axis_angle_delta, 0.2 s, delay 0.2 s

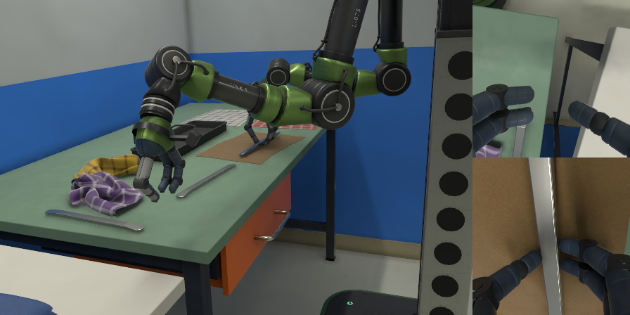R 454 -138 823, 0 0 -100, -99 13 0, 18, tips 0 -18 145, 12 17 146, -12 17 146. L 401 582 900, 0 0 -100, -4 100 0, 31, tips 0 24 129, 12 -24 131, -12 -24 131. Base. Camera -39 1265 1204, 37 -89 -28, -93 -37 -5

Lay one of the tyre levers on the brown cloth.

right position: 0.0 0.0 -0.3; gripper: 0.3; thumb: 0.0 2.1 -0.8; index: 0.0 -1.8 -0.8; middle: 0.0 -1.7 -0.7
left position: 0.0 0.0 0.0; gripper: 3.2; thumb: 0.0 0.0 0.0; index: 0.0 0.0 0.0; middle: 0.0 0.0 0.0
base: 0.0 0.0 0.0
